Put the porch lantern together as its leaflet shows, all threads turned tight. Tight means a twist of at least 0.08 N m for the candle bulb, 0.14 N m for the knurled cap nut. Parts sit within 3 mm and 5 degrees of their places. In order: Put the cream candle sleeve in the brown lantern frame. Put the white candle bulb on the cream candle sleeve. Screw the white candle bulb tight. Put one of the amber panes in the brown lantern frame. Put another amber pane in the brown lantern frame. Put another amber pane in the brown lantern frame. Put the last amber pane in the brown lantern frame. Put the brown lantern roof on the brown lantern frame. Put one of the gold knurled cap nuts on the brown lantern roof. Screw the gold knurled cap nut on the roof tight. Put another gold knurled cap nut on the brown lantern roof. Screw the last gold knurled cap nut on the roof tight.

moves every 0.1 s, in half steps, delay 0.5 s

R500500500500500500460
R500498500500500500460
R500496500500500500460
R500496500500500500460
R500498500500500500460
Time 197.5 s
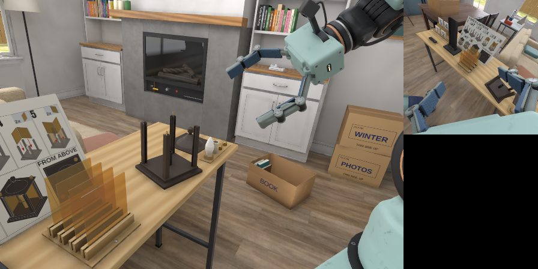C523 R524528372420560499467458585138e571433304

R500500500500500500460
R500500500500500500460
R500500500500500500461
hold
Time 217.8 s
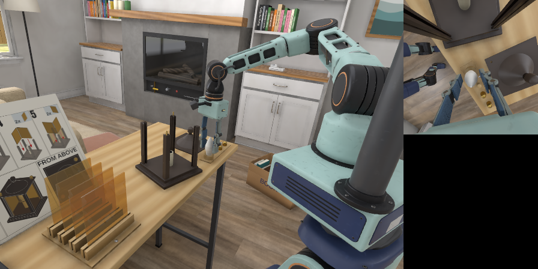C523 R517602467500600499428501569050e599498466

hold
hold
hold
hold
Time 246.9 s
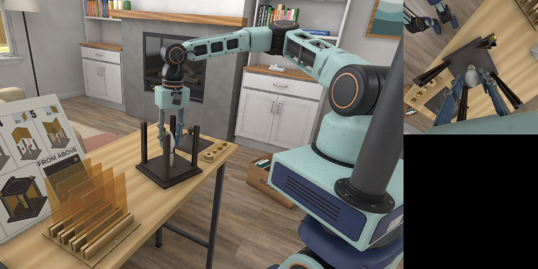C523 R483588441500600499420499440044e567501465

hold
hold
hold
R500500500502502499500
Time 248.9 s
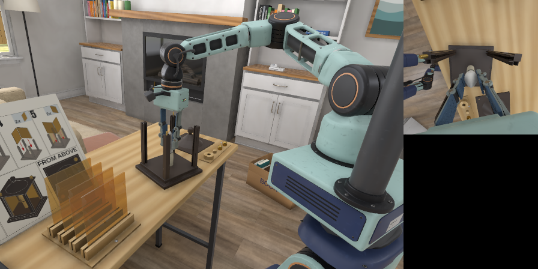C523 R482588441499600499414500551033e566496463

R507500502499592498500
R509500501499596498500
R509500501499568498500
R508500499499528498500
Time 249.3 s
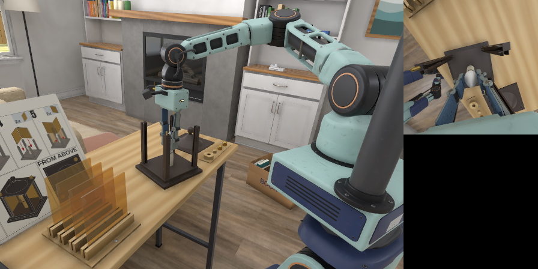C523 R482588441498600499431500573033e566495462

hold
hold
R508500499499512498500
R508500499499524498500
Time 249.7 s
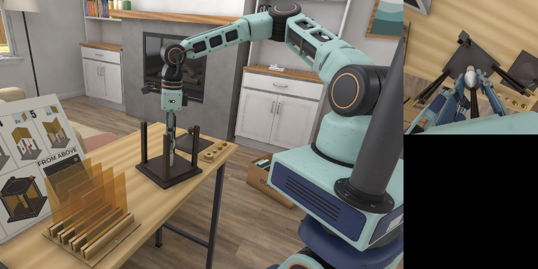C523 R481588441498600499491500600033e565490460

R508500499499530496500
R510500498499530496500
R510500498499530498500
R510500498499528498500
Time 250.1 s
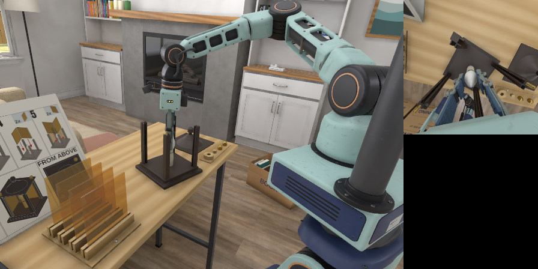C523 R481588441498600499499501600033e565489460

R510500498499530498500
R510500498499530496500
R509500497499530496500
R508500497499528498500e500498500
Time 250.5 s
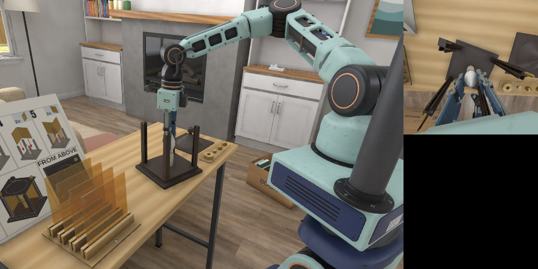C523 R481588442498600500521501598033e564487459

R508500497499522498500
R508500497499514498500
R508500497499512498500
R500500500500496500500
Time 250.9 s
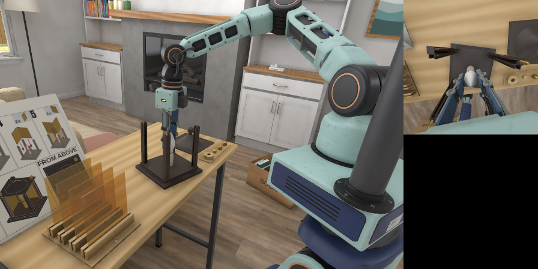C523 R482588442499600500542501591033e563485458

R500500500500492500500
hold
hold
hold
